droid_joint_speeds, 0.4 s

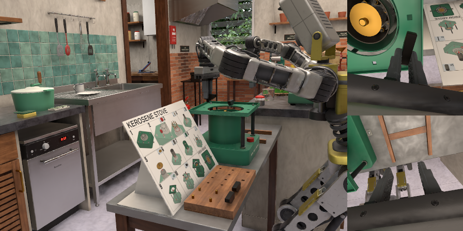R joints 127 54 -100 115 -62 99 60, 356 -211 1042, 0 0 -100, 2 -100 0, 45. L joints 109 35 -87 88 106 -104 38, 463 155 1035, -1 0 -100, 31 95 0, 13. Torso joints 332. Base. Camera 35 1324 1207, 44 -87 -20, -90 -44 -4

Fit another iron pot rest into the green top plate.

[0.00, 0.00, 0.00, 0.01, 0.00, -0.01, 0.00, 0.59, -0.03, -0.68, -0.12, -0.74, -0.04, 0.12, 0.53, 1.00, 0.003, 0.000, 0.000, 0.000]
